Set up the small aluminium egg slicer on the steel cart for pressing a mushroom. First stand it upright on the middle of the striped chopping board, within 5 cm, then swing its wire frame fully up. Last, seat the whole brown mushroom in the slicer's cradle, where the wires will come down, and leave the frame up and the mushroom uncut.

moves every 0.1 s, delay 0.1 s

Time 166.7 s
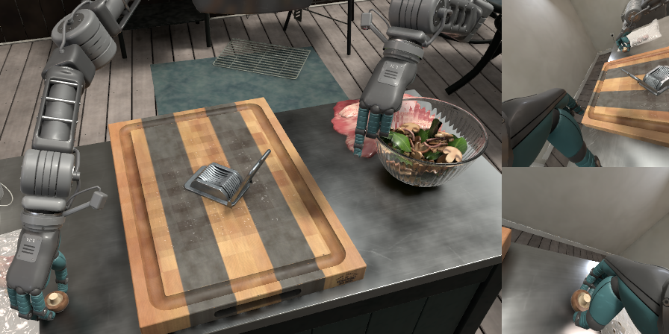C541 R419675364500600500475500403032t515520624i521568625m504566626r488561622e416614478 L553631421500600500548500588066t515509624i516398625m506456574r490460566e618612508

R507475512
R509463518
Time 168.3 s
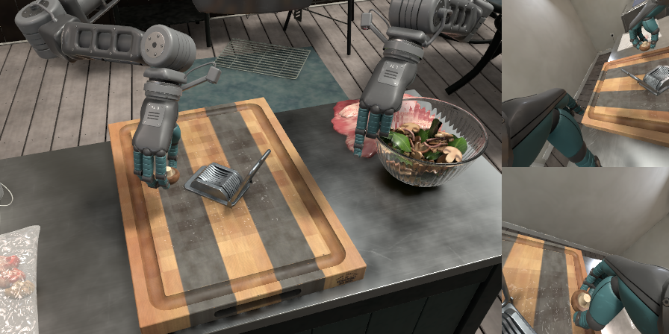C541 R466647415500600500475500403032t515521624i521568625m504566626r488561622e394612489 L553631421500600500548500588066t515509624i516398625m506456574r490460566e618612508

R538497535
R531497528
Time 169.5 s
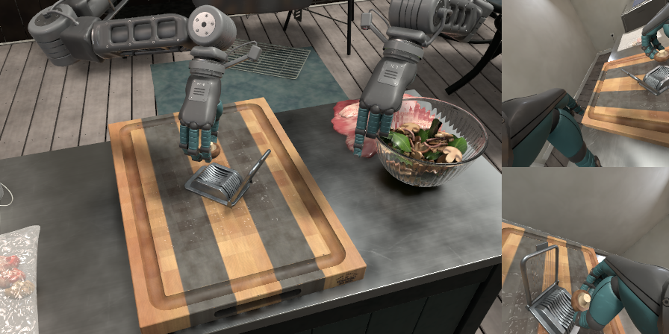C541 R482646430500600500475500403032t515521624i521568625m504566626r488561622e402614484 L553631421500600500548500588066t515509624i516398625m506456574r490460566e618612508

R507519497
R504516497e505510501
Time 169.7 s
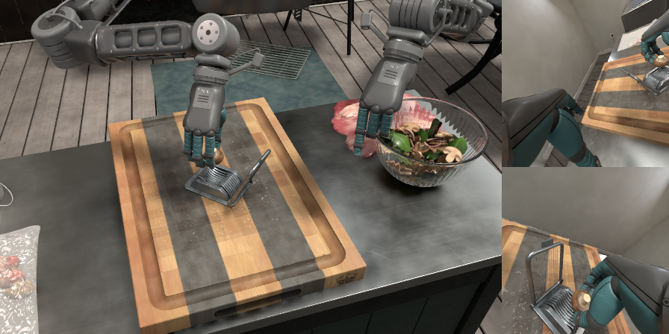C541 R483650429500600500475500403032t515521624i521568625m504566626r488561622e403615484 L553631421500600500548500588066t515509624i516398625m506456574r490460566e618612508

R502514498
R501512500
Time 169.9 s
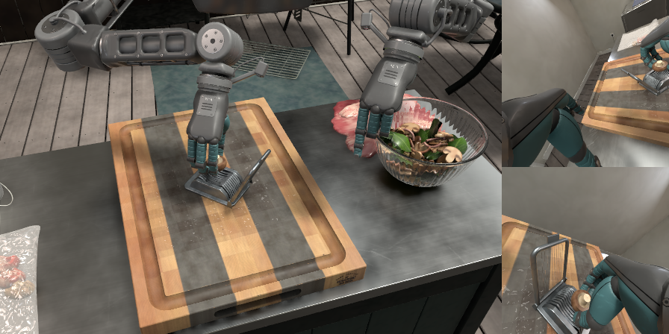C541 R484654428499600500475500403032t515521624i521568625m504566626r488561622e405617484 L553631421500600500548500588066t515509624i516398625m506456574r490460566e618612508

R500510500
R499507500
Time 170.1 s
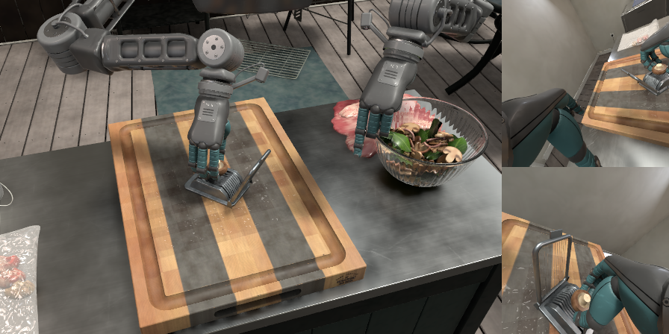C541 R485656428500600500475500403032t515521624i521568625m504566626r488561622e405619484 L553631421500600500548500588066t515509624i516398625m506456574r490460566e618612508

R500504500
hold
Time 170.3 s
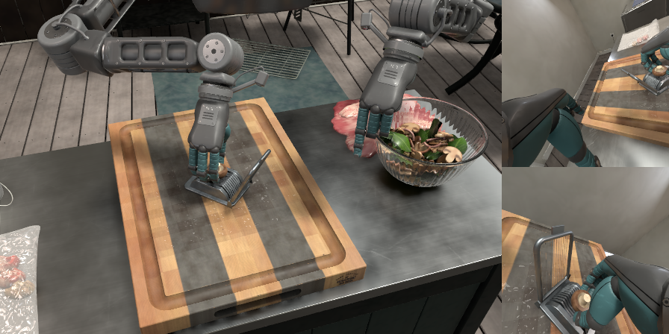C541 R484658428500600500475500403032t515521624i521568625m504566626r488561622e405619485 L553631421500600500548500588066t515509624i516398625m506456574r490460566e618612508

hold
hold
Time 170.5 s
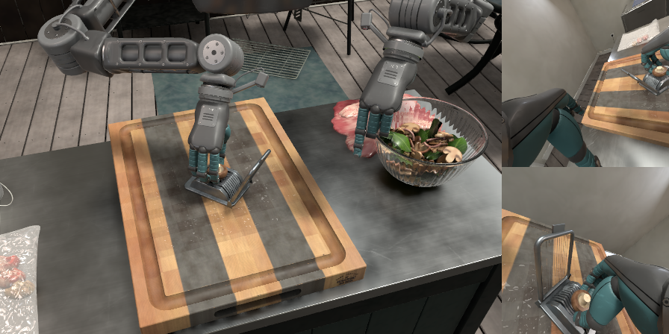C541 R485658428500600500475500403032t515521624i521568625m504566626r488561622e405619485 L553631421500600500548500588066t515509624i516398625m506456574r490460566e618612508

Rt500504500i500498500m500499500
Rt501500500i500499500m500499500
Rt500498500i500502500m500502500r500502500
Rt500496500i500504500m500504500r500505500
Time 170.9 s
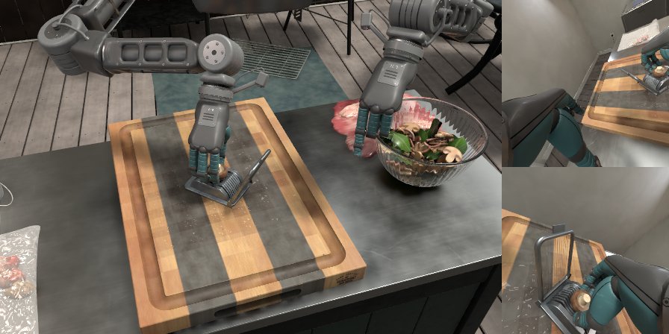C541 R485658428500600500475500403033t515519625i521569626m504566626r488561622e405619485 L553631421500600500548500588066t515509624i516398625m506456574r490460566e618612508

Rt500491500i500512500m500514500r500514500
Rt500491500i500514500m500513500
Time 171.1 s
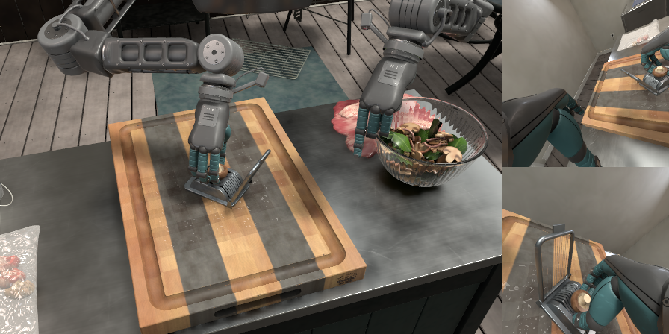C541 R485658428500600500475500403038t515517624i521571626m504569626r488565622e405619485 L553631421500600500548500588066t515509624i516398625m506456574r490460566e618612508

Rt500497500i499513499r500512500
Ri499508499r500509500
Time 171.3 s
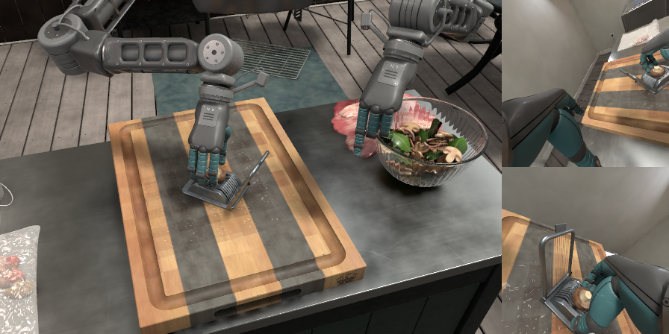C541 R485658428500600500475500403054t515511625i521581626m504579626r488574622e405619485 L553631421500600500548500588066t515509624i516398625m506456574r490460566e618612508

Ri499500500
Ri500496501
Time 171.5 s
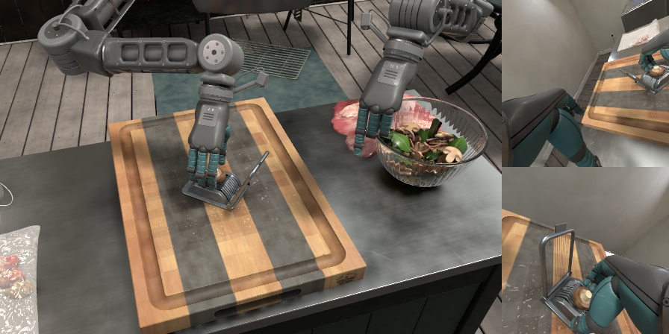C541 R485658428500600500475500403056t515512625i521585625m504581626r488580622e405619485 L553631421500600500548500588066t515509624i516398625m506456574r490460566e618612508

R500493500
R500481500
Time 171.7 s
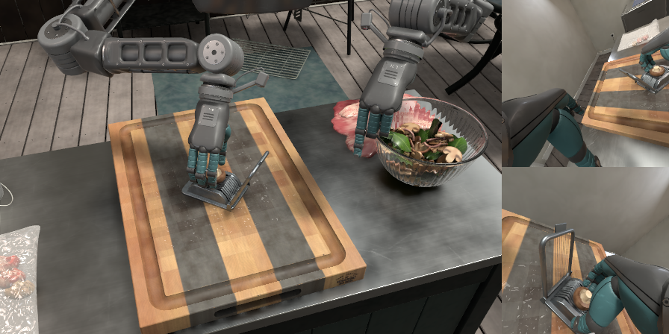C541 R485658428500600500475500403054t515512625i521582626m504581626r488581622e405619485 L553631421500600500548500588066t515509624i516398625m506456574r490460566e618612508

R499469501e498484495
R499462503e497474493
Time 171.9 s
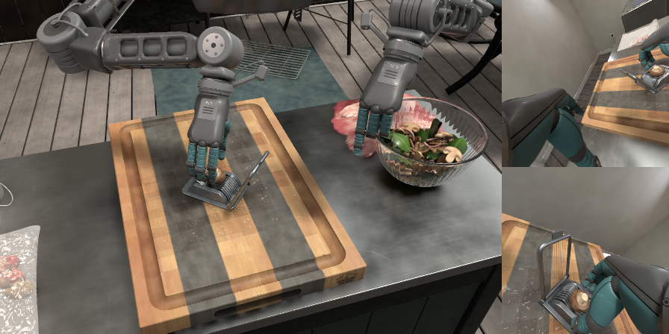C541 R485653428500600500475500403053t515513625i521581626m504581626r488582622e405618484 L553631421500600500548500588066t515509624i516398625m506456574r490460566e618612508

R496458509e493472495
R493458517e489469498
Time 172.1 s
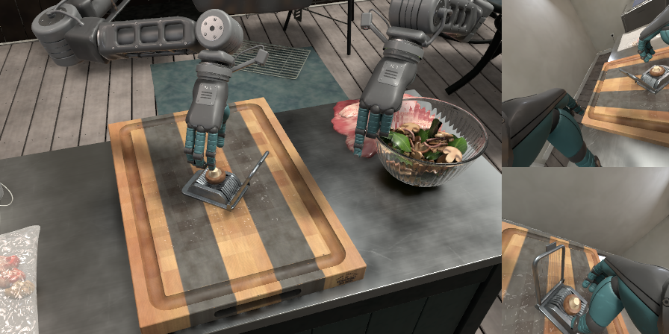C541 R484645429500600500475500403053t515513625i521581626m504581626r488582622e404613483 L553631421500600500548500588066t515509624i516398625m506456574r490460566e618612508

R490460524e485472502
R488462529e482467505
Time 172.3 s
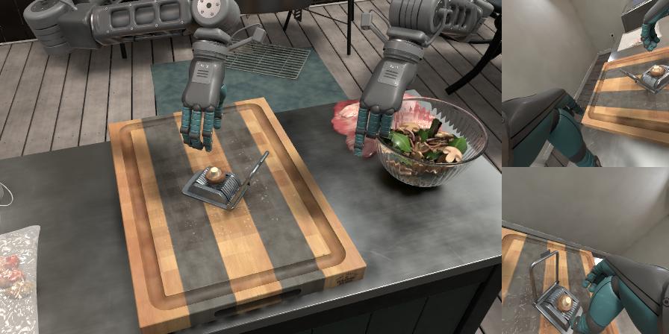C541 R482636433500600500475500403053t515513625i521581626m504581626r488582622e402607482 L553631421500600500548500588066t515509624i516398625m506456574r490460566e618612508

R489468528e484466506
R491476522e486474506
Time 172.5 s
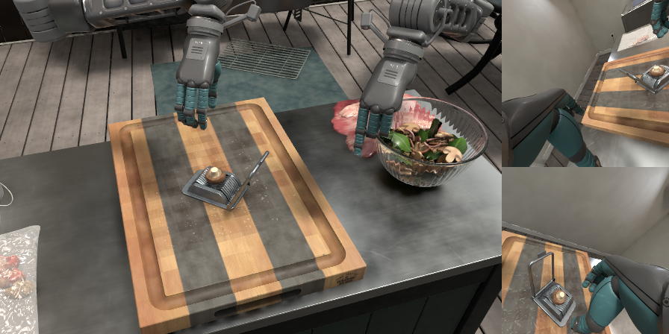C541 R480628440500600499475499403053t515513625i521581626m504581626r488582622e399600483 L553631421500600500548500588066t515509624i516398625m506456574r490460566e619612508

R495486513e492485504
R498494506e496494502
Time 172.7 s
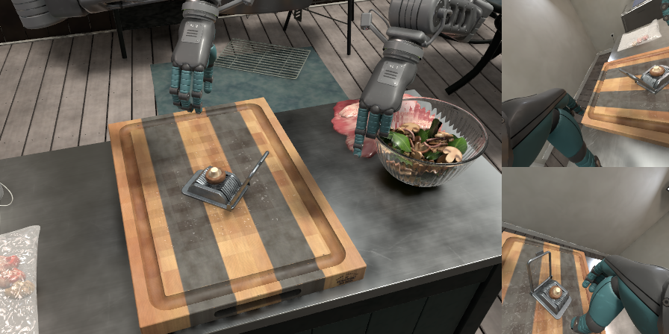C541 R478624444500600500475500403053t515513625i521581626m504581626r488582622e396594484 L553631421500600500548500588066t515509624i516398625m506456574r490460566e619612508

Re500500500
hold
